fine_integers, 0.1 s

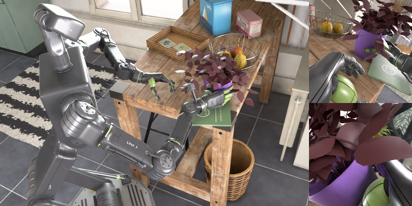R 641 -2 59, 49 84 -24, 87 -48 11, 96, tips 15 -15 121, 21 114 120, 4 109 123, -12 105 122, -27 101 104. L 419 68 54, 30 -77 -56, -95 -25 -18, 58, tips 9 0 124, 21 -73 126, 4 -74 125, -12 -88 122, -34 -117 92. Camera 139 -994 949, 15 74 -66, 95 -28 -10
64124,-196,5861,-17709,-11483,-14837,9600,1511,-1503,12081,2061,11360,12013,367,10888,12276,-1236,10519,12153,-2735,10098,10403,41922,6813,5393,18647,-15808,11414,5837,938,-18,12449,2137,-7346,12557,418,-7362,12527,-1241,-8765,12177,-3444,-11734,9218

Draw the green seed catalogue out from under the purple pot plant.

63892,-747,5885,-17699,-11506,-14853,9600,1454,-1073,12178,2095,10631,12227,370,10822,12288,-1236,10619,12153,-2819,10405,10184,41932,6803,5381,18655,-15812,11407,5826,962,-13,12478,2140,-7389,12559,414,-7377,12531,-1251,-8793,12193,-3443,-11784,9193
